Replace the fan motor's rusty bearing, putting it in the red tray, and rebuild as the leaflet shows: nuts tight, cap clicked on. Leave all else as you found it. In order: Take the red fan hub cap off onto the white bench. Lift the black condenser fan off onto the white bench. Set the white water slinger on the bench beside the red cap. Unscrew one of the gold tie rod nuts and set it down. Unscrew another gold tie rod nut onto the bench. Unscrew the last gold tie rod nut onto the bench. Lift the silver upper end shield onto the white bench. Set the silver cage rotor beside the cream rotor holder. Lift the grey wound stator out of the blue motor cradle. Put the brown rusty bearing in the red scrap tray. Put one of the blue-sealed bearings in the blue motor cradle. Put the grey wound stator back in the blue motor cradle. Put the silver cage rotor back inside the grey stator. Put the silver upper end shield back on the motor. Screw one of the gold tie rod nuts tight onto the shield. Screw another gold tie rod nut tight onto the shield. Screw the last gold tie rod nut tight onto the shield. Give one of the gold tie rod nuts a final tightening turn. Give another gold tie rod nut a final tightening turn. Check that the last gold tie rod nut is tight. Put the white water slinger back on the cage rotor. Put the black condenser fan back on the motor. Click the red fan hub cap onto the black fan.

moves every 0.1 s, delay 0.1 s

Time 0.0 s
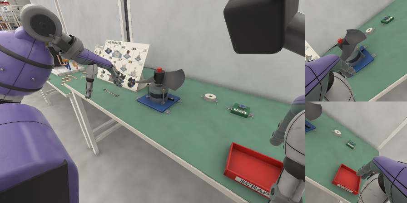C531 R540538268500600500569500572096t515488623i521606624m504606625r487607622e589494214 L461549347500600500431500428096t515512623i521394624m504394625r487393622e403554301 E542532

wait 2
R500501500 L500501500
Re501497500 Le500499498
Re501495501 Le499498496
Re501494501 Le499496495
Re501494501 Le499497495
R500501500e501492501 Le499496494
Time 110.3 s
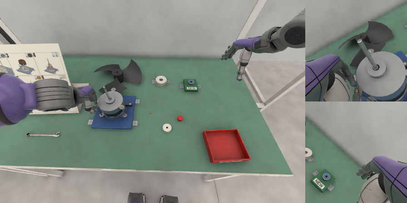C555 R577579342500600500487500599096t515488623i521606624m504606625r487607622e619528253 L442610320503600493490494401006t517468606i518438608m506456573r490460565e379533261 E504555

L501499502500544498500
L502499502500540498500m500500501
L503499501500538499500
L505499501500536499500
L506499500500537499500e504495512
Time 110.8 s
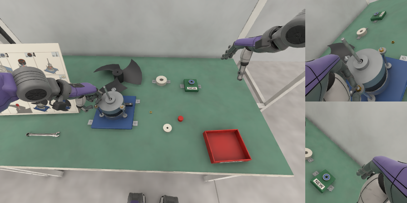C555 R577579342500600500487500599096t515488623i521606624m504606625r487607622e619528253 L442609320499600492429494430005t517468606i518440607m506457574r490460566e378529258 E504555

L508499498500537499500e507496518
L509499496499538500500e508500520
L508499497499541500500i499496501
L503499499500547500500i499499500
L502500500500552499500
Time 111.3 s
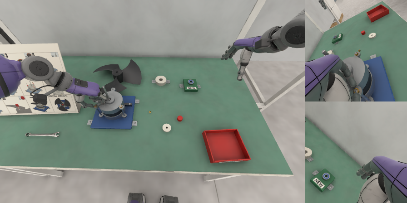C555 R577579342500600500487500599096t515488623i521606624m504606625r487607622e619528253 L443609320494600495400494499006t517468606i518437608m506457574r490460566e383530268 E504555

L502500499499554500500i500501500
L503500498499553500500e526503536
L502500498500554500500
L501500498500553501500
L500501497499553501500e527500529
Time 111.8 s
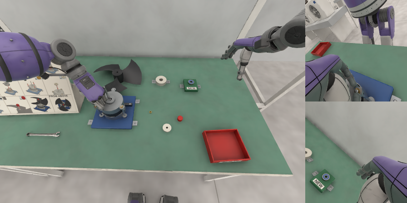C555 R577580342500600500487500599096t515488623i521606624m504606625r487607622e618528253 L444610319493600501434495575006t517468606i518438608m506457574r490460566e395533285 E504555

L500500498500553501500
L499500498500554501500
L499500498500554501500e521495517
L498500498500554502500
L498499499501549502500
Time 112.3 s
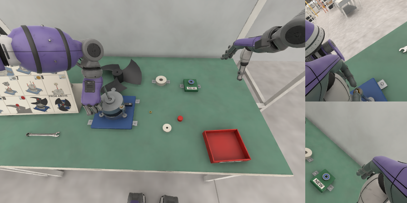C555 R577579342500600500487500599096t515488623i521606624m504606625r487607622e618528253 L444609318497600506524495597006t517468606i518438608m506457574r490460566e407531295 E504555

L498500499500540501500
L499500500500528500500e505495504
L499500500500512500500
L500500500
hold
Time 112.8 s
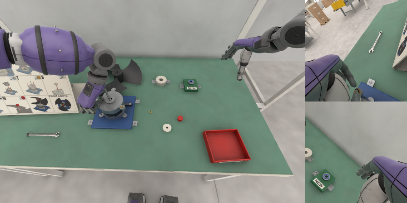C555 R577579342500600500487500599096t515488623i521606624m504606625r487607622e618528253 L444609318499600507561495579006t517468606i518438608m506457574r490460566e408529296 E504555

hold
Lt500495500i500505500
hold
Li501505500
Lt500502500i501505500
L499500500500499500500i501505500
L499500500500498500500i500501500
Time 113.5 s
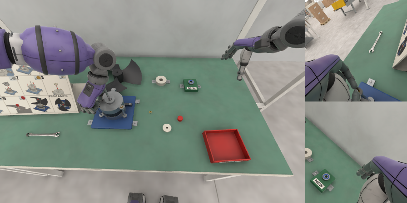C555 R577579342500600500487500599096t515488623i521606624m504606625r487607622e618528253 L443609318499600507561495579001t517467606i519445609m506457574r490460566e408529296 E504555

L500500501500492500500t500498499i500502498m500500499
L501500501500483500500t501495498i501504497m500500497r500500497
L502500501500470500500t501495498i501504497
L502500501500458500500t501494497i501507496m500500497r500500497e493504495
L501500502500453500500t500494497m500500497r500500497
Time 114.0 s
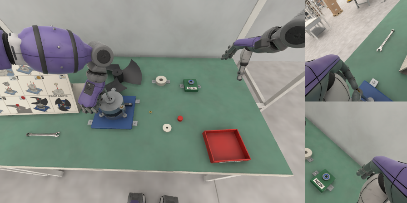C555 R577579342500600500487500599096t515488623i521606624m504606625r487607622e618528253 L444609318497600507532495594000t518466606i519445608m506456571r490460563e407531295 E504555

L501500502500452500500m500500497
L501500502500453500500m500500497r500500497e483503485
L500500503500452500500m500500497r500499497
L500500503500451500500m500500497
L499501503501453500500e476499476
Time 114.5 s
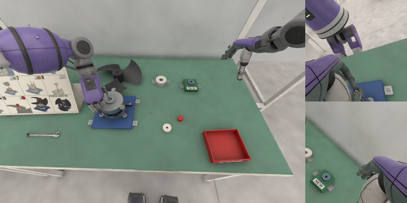C555 R577580342500600500487500599096t515488623i521606624m504606625r487607622e618528253 L444609319492600501441495580000t518465606i519445608m507456566r490459558e397533287 E504555

L499500503501453500500m500500497r500499498
L499500503500453500500
L498500503500452499500e477496469
L497500502501451499500m500499499r500499499
L497501501501452500500
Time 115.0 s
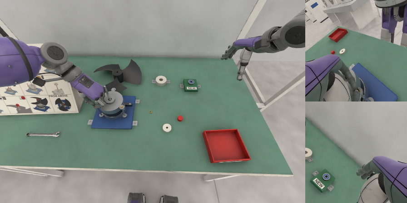C555 R577579342500600500487500599096t515488623i521606624m504606625r487607622e618528253 L444609320494600495401495516000t518465606i519445608m507456563r490458556e385531272 E504555

L497501501501453500500
L497501501500456500500
L497501500500461500500
L497501499500464500500
L497501499501464500500
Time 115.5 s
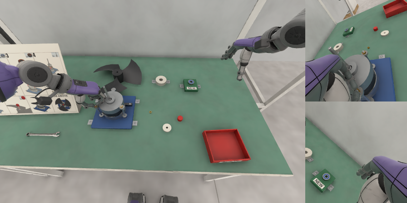C555 R577579342500600500487500599096t515488623i521606624m504606625r487607622e618528253 L443609320499600492424494436000t518465606i519445608m507455562r490457555e378530260 E504555

L498501499500465500500
L498501498500464501500
L498501498500461501500
L498501498500459500500
L498500498501456500500e507505517
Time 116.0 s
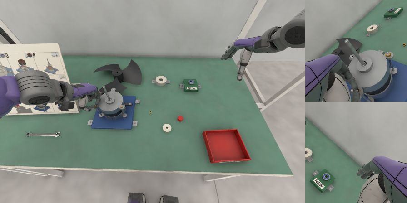C555 R577579342500600500487500599096t515488623i521606624m504606625r487607622e618528253 L442609320504600493474494404000t518465606i519445608m507455562r490457555e378531258 E504555

L499500498501453500500
L499500498500452501500
L499500498500452501500
L500500498500452501500e524511538
L501501498500451500500
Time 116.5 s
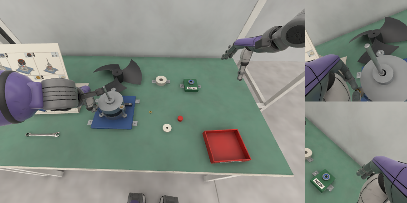C555 R577579342500600500487500599096t515488623i521606624m504606625r487607622e618528253 L442609319508600499562495422000t518466606i519445608m507455562r490457555e387536274 E504555

L501501498499451500500
L501501498499455501500
L501501499499462501500e521509522
L501500499499472501500
L501500500500485500500
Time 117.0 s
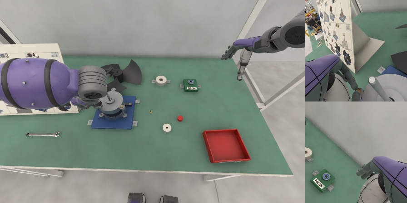C555 R577579342500600500487500599096t515488623i521606624m504606625r487607622e618528253 L442609318507600504598495479000t518466606i519445608m507455562r490457555e398541285 E504555

hold
hold
hold
L500501501t500496498i501504498
Lt500499500i500501500
L500501501499501500500t500501500i500499500
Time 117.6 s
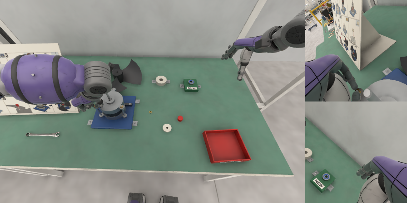C555 R577579342500600500487500599096t515488623i521606624m504606625r487607622e619528253 L442609318506600505599495487000t517466607i519445608m507455562r490457555e398542286 E504555

L501501501499504500500t500502500i500498500
L500501501500522500500t500503500i499497500
L499501501500541500500t500503500i499497500
L498500500500551500500i499495500m500500502r500501502e474485472
L499500501500553500500t500499500m500501506r500501505
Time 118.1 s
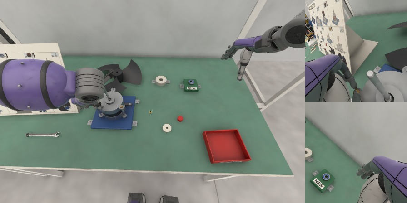C555 R577579342500600500487500599096t515488623i521606624m504606625r487607622e619528253 L442609319507600500576495435007t517470606i518440608m507456564r490458557e392539280 E504555

L500499502500554500500m500502507r500503506
L500500502500554500500m500501507r500502506
L501499502501554499500m500500505r500501505
L501500501501554499500m500499503r500500504
L500500501500549499500m500500502e489487476
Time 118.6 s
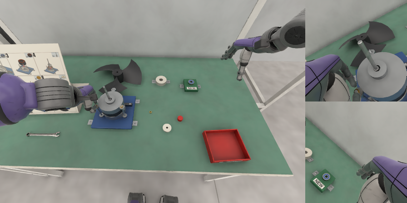C555 R577579342500600500487500599096t515488623i521606624m504606625r487607622e619528253 L443609320504600494499494400005t517468606i518438608m507457572r490460565e379533261 E504555

L500500501500544499500m500500502
L501499502500541499500
L503499501500538499500
L505499501500536499500i500499500
L506499501500536499500i500498500
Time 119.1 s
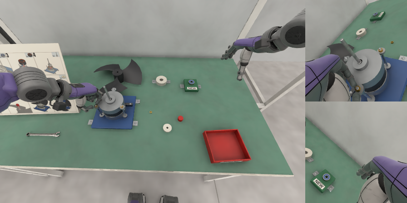C555 R577579342500600500487500599096t515488623i521606624m504606625r487607622e619528253 L443609320500600492433494426005t517468606i518439608m507457574r490460566e378529259 E504555

L502500501500536500500
L501499501500536499500
L502500499500541499500
L503500499500547500500
L503500499500551500500e519503535
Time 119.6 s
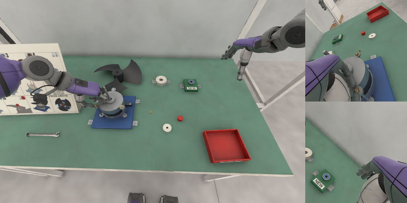C555 R577579342500600500487500599096t515488623i521606624m504606625r487607622e619528253 L444609320495600494401495488005t517468606i518438608m507457574r490460566e383530268 E504555

L502500499499554500500
L501499499500553500500
L501500498500553501500e527502533
L501501497500554501500
L501500498500553501500
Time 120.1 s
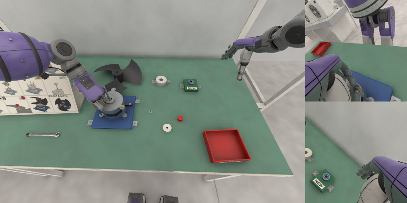C555 R577579343500600500487500599096t515488623i521606624m504606625r487607622e619528253 L444609319494600501434495575005t517468606i518438608m507457574r490460566e396532285 E504555

L499501498500554501500e526498525
L498500498500553501500
L498500498500554502500
L498501498501554502500e517495514
L498500499501549501500
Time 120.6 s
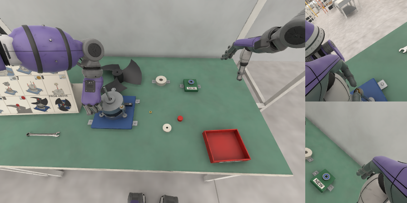C555 R577579342500600500487500599096t515488623i521606624m504606625r487607622e618528253 L444609318497600507533495594005t517468606i518438608m507457574r490460566e407530295 E504555

L498500500500541501500
L499500500500527501500
L499500500
L500500500500503500500
hold
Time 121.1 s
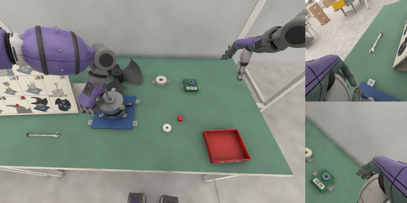C555 R577579342500600500487500599096t515488623i521606624m504606625r487607622e618528253 L444609318499600507561495579005t517468606i518438608m507457574r490460566e409529296 E504555

L500500500
Lt500495500i500505500
hold
Li500505500
L500501500500499500500t500502500i500505500
Li500505500
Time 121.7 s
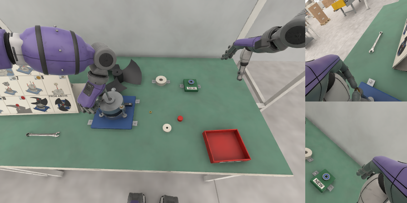C555 R577579342500600500487500599096t515488623i521606624m504606625r487607622e618528253 L444609318499600507561495579000t517465607i518444608m507457574r490460566e408529296 E504555

Lt500501499i500501499
L500500500500496500500t501497498i501502498m500500498r500500499
L501500501500488500500t501495497i501503497m500500497r500500497e500499500
L501500501500476500500m500500497
L501500501500463500500t501495498i501506497m500500497r500500497
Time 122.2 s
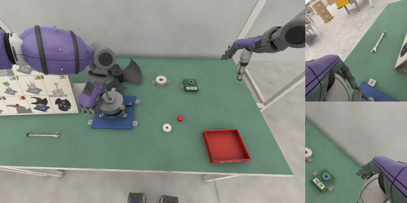C555 R577579342500600500487500599096t515488623i521606624m504606625r487607622e618528253 L444609318498600507546495589000t518465605i519444608m507457572r490460563e408529296 E504555

L501500501500455500500t500495498m500500497r500500497e490504493
L501500502500452500500m500500497
L500500502500453500500i501507497m500500497r500500497
L500500502500452500500m500500497e481502483
L500500502500452500500m500500497r500499497
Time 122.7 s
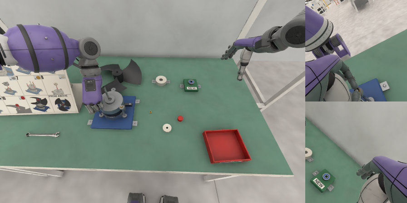C555 R577579342500600500487500599096t515488623i521606624m504606625r487607622e618528253 L444609319493600503473495596000t517465606i519445608m507457567r490460559e401531290 E504555

L499501502500452500500
L499501502501452500500m500499498r500499498e475499474
L498501502501452500500
L498501502501451499500
L498501501500452499500i501506496m500499499r500498499e477496467
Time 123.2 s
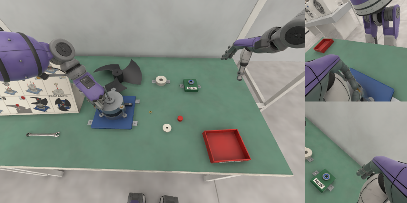C555 R577579342500600500487500599096t515488623i521606624m504606625r487607622e618528253 L444609320492600497409494540000t518465606i519445608m507456564r490459556e388531277 E504555

L498501501500453500500
L497501501500451500500
L497501500501453500500
L497501500501459500500
L498500500501463500500
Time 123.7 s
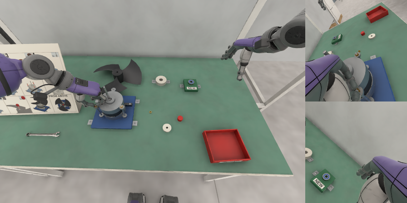C555 R577579342500600500487500599096t515488623i521606624m504606625r487607622e618528253 L443609320497600493409494458000t518465606i519445608m507455563r490457555e380529262 E504555

L498500499500464500500
L498501499500465500500
L499501498500464500500
L499501498501462500500
L499500498501461500500
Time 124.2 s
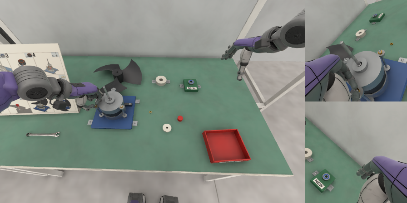C555 R577579342500600500487500599096t515488623i521606624m504606625r487607622e618528253 L443609320502600492454494412000t517465606i519445608m507455563r490457555e378530257 E504555

L499500498500457500500
L499500498500454500500e509506522
L499500498501452500500
L500500498500451501500
L500500498500451501500e523511539
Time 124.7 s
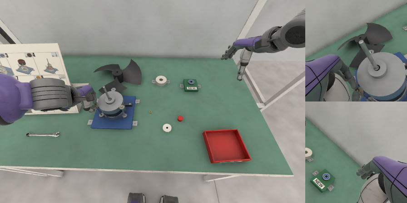C555 R577579342500600500487500599096t515488623i521606624m504606625r487607622e619528253 L442609319507600497532495405000t518465606i519445608m507455563r490457555e383534268 E504555

L501500498500452501500
L501500498500452501500
L501500498499452500500e527512531
L502500499499458500500
L502500499499467501500
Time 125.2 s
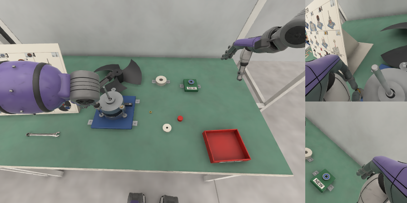C555 R577579342500600500487500599096t515488623i521606624m504606625r487607622e618528253 L442609318508600504593494463001t517466606i519445608m507455563r490457555e396540284 E504555

L501500500499480501500
hold
hold
Lt501495498i501505497
Lt500498499i500502499
Lt500501500i500499500
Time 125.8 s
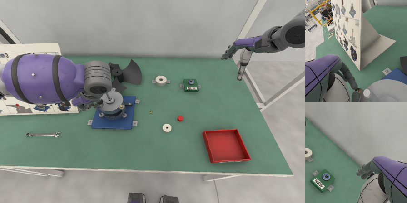C555 R577579342500600500487500599096t515488623i521606624m504606625r487607622e619528253 L443609318506600505599495486001t517466606i519445608m507455563r490457555e398542286 E504555

L500501500500504500500
L500501501500521500500t500502500i500498500
L499500501500541500500t500504500i499494500m500501502r500501502e481487482
L499500501500552500500t500502500m500501504r500501503
L499500501500553500500m500500506r500502506
